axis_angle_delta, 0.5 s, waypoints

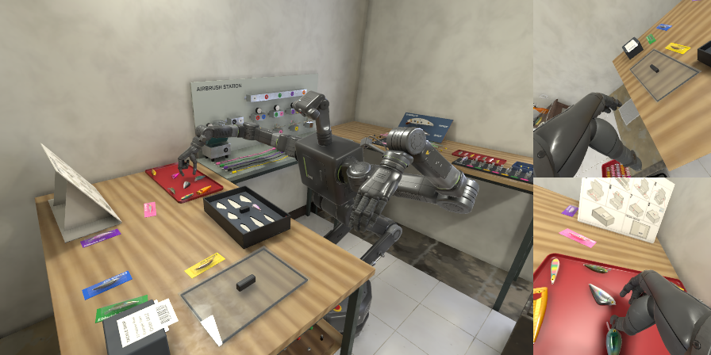R 595 -431 55, 4 25 -97, 98 -18 0, 24, tips 15 20 125, 16 74 125, 6 44 75, -9 41 66, -21 39 60. L 351 490 218, 0 0 -100, -98 -17 0, 96, tips 15 12 123, 21 -106 124, 4 -106 125, -13 -107 122, -28 -104 102. Base. Camera 911 929 625, -45 -79 -41, -87 49 0

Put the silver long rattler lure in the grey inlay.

right position: 1.9 3.2 -1.7; rotation: -0.76 0.18 -0.62 17.5; gripper: 2.4; thumb: 0.0 0.0 0.0; index: 0.0 0.0 0.0; middle: 0.1 0.0 0.0; ring: 0.0 0.0 0.0; little: 0.0 0.0 0.0
left position: 0.0 0.1 0.0
base: 0.0 0.0 0.0
